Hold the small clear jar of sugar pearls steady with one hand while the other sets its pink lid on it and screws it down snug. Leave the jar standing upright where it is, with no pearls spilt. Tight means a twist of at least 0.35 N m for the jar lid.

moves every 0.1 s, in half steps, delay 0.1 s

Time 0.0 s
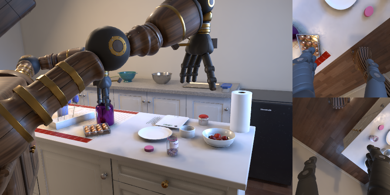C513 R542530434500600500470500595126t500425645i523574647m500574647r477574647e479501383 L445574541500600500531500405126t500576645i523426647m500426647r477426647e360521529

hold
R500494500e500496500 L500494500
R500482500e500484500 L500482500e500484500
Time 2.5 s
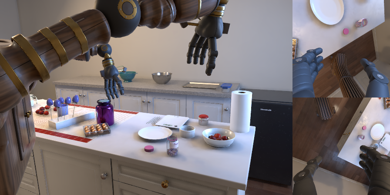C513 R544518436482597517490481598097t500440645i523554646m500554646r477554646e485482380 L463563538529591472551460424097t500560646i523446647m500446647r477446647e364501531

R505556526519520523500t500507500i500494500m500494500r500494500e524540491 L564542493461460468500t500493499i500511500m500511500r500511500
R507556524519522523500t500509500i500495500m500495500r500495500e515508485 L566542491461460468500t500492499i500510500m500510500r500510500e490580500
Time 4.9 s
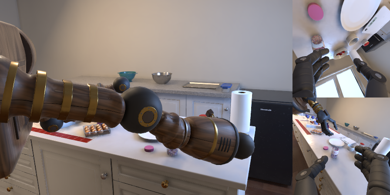C513 R549584458475515596591470529070t500456645i523543647m500543647r477543647e495532369 L511587525563573526510460591064t500542645i523460647m500460647r477460647e394579493

R486544499509538522500 L563508465459474536500
R486556497507538524500 L558512460462474540500e671520477
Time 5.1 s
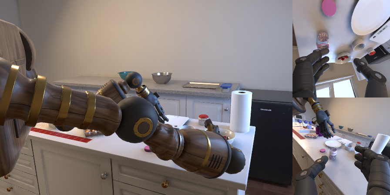C513 R548590459484508598596477517070t500456645i523543647m500543647r477543647e493537368 L518588521551584518504477597064t500542645i523460647m500460647r477460647e411577487

R490552498507536524500 L550510458470470541500e659512477
R488562497505534526500 L538516460476468545500e641506478
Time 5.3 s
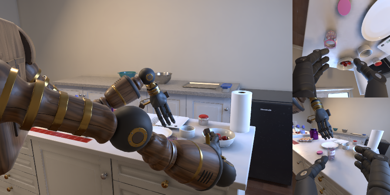C513 R548596459495502600599486505070t500456645i523543647m500543647r477543647e490542368 L524590516536593510496490599064t500542645i523460647m500460647r477460647e427570483

R490542496503528520500 L527508471484474539500e612504487
R488532495499522514500 L511506482491482528500e580520497
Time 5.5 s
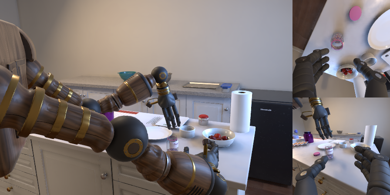C513 R548603459505498600600496495070t500456645i523543647m500543647r477543647e487548368 L528591512520598506486497599064t500542645i523460647m500460647r477460647e439564479

R490512496 L504502492495490516500e552540504
Le536556508
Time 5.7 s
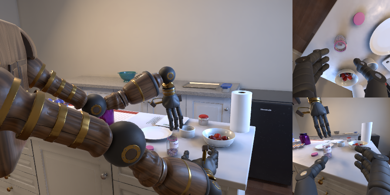C513 R548606458510498599600500490070t500456645i523543647m500543647r477543647e486551368 L529593510511599505481497598064t500542645i523460647m500460647r477460647e445559477

L498498502e529564513
R494498500494506502500 Le529564513
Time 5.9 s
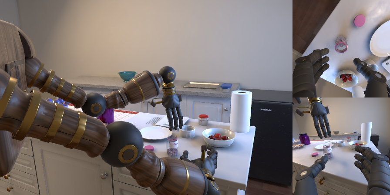C513 R547605458510497599599500490070t500456645i523543647m500543647r477543647e485551368 L528592509511599505480498598064t500542645i523460647m500460647r477460647e446558476

R498500502 L506502504e529564513
Le531564513
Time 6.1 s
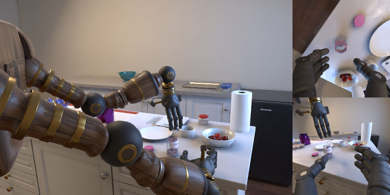C513 R547605458510498599599500490070t500456645i523543647m500543647r477543647e485551368 L528592509511599505480498598064t500542645i523460647m500460647r477460647e446558476

Le531564513
Le531564513
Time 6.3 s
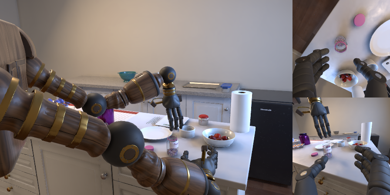C513 R548606458510498599599500490070t500456645i523543647m500543647r477543647e485551368 L529593510511599505480498598064t500542645i523460647m500460647r477460647e446558476

Le530564511
Re502510502 Le510504504
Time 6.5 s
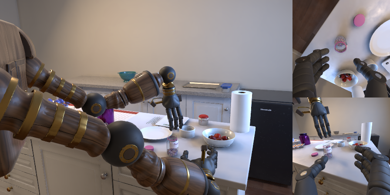C513 R547605458510498599600500490070t500456645i523543647m500543647r477543647e485551368 L529592510511599505480498598064t500542645i523460647m500460647r477460647e446558476

Re498500502 Le508492502
R500500500502498500500e502502500 L500502500500500500500t500496500i500504500m500504500r500504500e500506500
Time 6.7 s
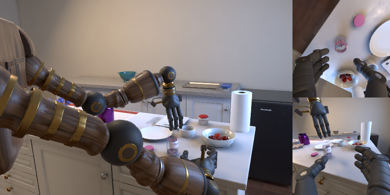C513 R547606458511499599599500489070t500456645i523543647m500543647r477543647e485550368 L529592510510599504480498598064t500542645i523460647m500460647r477460647e446556476

R502500498502498498500 L496514498500500504500i500502500m500502500r500502500e504514500
R504498500 L498524498498500508500t500487498i500507499m500507499r500507499e508498500
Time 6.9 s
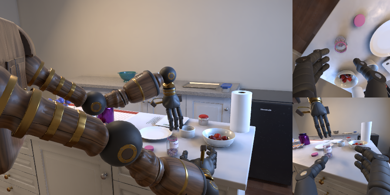C513 R547606458510498599599500490070t500456645i523543647m500543647r477543647e485551368 L528594510510599504480498598061t500540645i523462647m500462647r477462647e446556476

L502536500496500508500t500497500i500502500m500502500r500502500
L500552498494500510500t500488498i500507499m500507499r500507499
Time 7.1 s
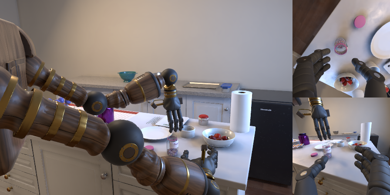C513 R548606458511498599599500489070t500456645i523543647m500543647r477543647e485550368 L529597510506600503480498598052t500535644i523465646m500465646r477465646e447556476

L500548498494500508500t500503500i500500501m500500501r500500501
L500540498496500506500t500498500i500503500m500503500r500503500
